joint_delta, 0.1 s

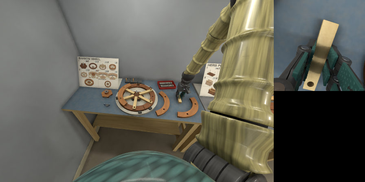R joints 145 31 -31 113 -11 -22 -2, 519 -635 12, 0 0 -100, 52 86 0, 23. Torso joints 649. Base. Head -24 43. Camera 127 -36 645, 67 -30 -68, -41 -91 0

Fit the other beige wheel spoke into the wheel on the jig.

R537482486507503469498478
